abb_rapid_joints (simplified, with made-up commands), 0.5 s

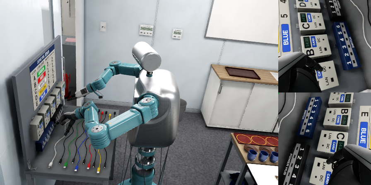R joints 79 43 -89 121 17 -79 25, 537 -184 231, 52 -53 -67, 72 70 0, 72, tips 15 -12 123, 15 105 124, 6 43 75. L joints 79 44 -89 121 18 -78 24, 536 190 231, 52 53 -67, -72 69 0, 72, tips 15 12 123, 15 -105 124, 6 -44 75. Torso joints 358. Base. Camera 155 1372 1138, -4 -89 -46, -99 -1 10
T_ROB_R: MoveAbsJ [79.4,43.2,-89.4,120.8,17.2,-78.7,24.6], v10, fine, tool0;
T_ROB_R: g_MoveTo 71.6;
T_ROB_R: Set_thumb [15.3,-12.2,123.0];
T_ROB_R: Set_index [15.1,105.5,123.7];
T_ROB_R: Set_middle [5.7,43.2,74.9];
T_ROB_L: MoveAbsJ [79.2,44.3,-88.9,121.2,17.6,-78.0,24.3], v10, fine, tool0;
T_ROB_L: g_MoveTo 71.8;
T_ROB_L: Set_thumb [15.2,12.2,123.0];
T_ROB_L: Set_index [15.1,-105.4,123.7];
T_ROB_L: Set_middle [5.9,-43.6,74.6];
Set_torso [358.4];
Set_base [0.0,0.0,0.0];

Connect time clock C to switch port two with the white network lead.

T_ROB_R: MoveAbsJ [73.9,42.8,-89.4,108.7,12.0,-76.2,29.2], v200, fine, tool0;
T_ROB_R: g_MoveTo 45.4;
T_ROB_R: Set_thumb [15.2,4.4,124.8];
T_ROB_R: Set_index [15.1,83.2,125.9];
T_ROB_R: Set_middle [5.7,43.2,74.8];
T_ROB_L: MoveAbsJ [74.0,34.7,-88.8,105.1,12.4,-83.4,31.6], v150, fine, tool0;
T_ROB_L: g_MoveTo 46.0;
T_ROB_L: Set_thumb [15.0,-3.4,124.3];
T_ROB_L: Set_index [15.1,-83.1,124.9];
T_ROB_L: Set_middle [6.2,-43.6,74.7];
Set_base [-0.2,-0.1,0.0];
